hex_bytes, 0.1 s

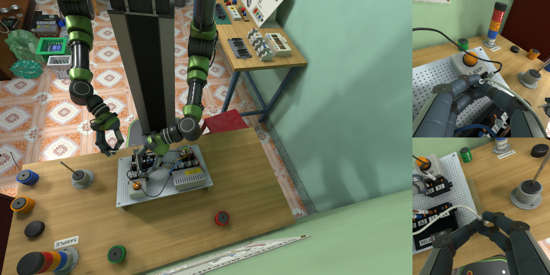R -273 715 333, 14 70 -70, -99 15 -4, 0, tips 0 -5 144, 12 10 147, -12 0 144. L -145 687 246, -46 52 -72, -87 -11 48, 0, tips 0 4 142, 12 -9 146, -12 1 142. Base. Camera 801, 12 86 51, 99 -13 0

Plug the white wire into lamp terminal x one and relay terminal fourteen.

7FF7FA7FC8158007ECFFF8008008008008008008008008008138027D8800800800FFF8008A687380076685A80076684D800800800
